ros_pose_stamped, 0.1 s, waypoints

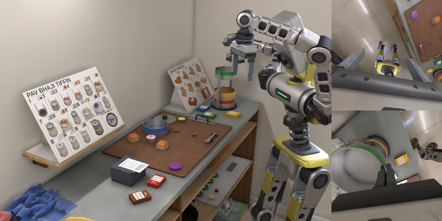R -2 -686 247, 0 0 -100, -42 91 0, 3. L 389 109 508, 0 0 -100, 0 -100 0, 110. Base. Camera 1079 1347 928, -27 -88 -38, -96 30 0
right_pose: {position: {x: -0.0025, y: -0.6861, z: 0.2466}, orientation: {x: -0.216, y: 0.976, z: 0.002, w: 0.002}}
right_gripper: {position: 0.0026}
left_pose: {position: {x: 0.3888, y: 0.1091, z: 0.5078}, orientation: {x: 1.000, y: 0.001, z: 0.000, w: 0.000}}
left_gripper: {position: 0.1100}
base: {forward: 0.0000, left: 0.0000, turn_left: 0.000}

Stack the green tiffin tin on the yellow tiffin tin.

right_pose: {position: {x: -0.0024, y: -0.6858, z: 0.1730}, orientation: {x: -0.219, y: 0.976, z: 0.000, w: 0.003}}
right_gripper: {position: 0.0001}
left_pose: {position: {x: 0.3893, y: 0.1086, z: 0.5075}, orientation: {x: 1.000, y: 0.001, z: 0.000, w: 0.000}}
base: {forward: -0.0006, left: 0.0002, turn_left: 0.000}
